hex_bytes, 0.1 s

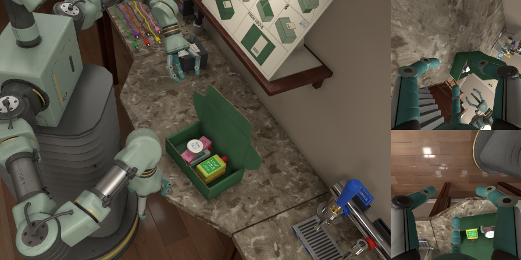R -74 934 509, 0 100 -1, 9 1 100, 87, tips 0 -52 147, 45 26 147, -44 26 147. L 26 925 1010, 34 73 -58, 90 -43 0, 73, tips 0 45 146, 38 -22 147, -38 -22 146. Base. Camera 1075, 5 77 63, 100 -7 0

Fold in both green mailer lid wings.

7FE8067FF8008008006248008008008008008008008008008078027FF8008008007B280080080080080080080080080080678D832
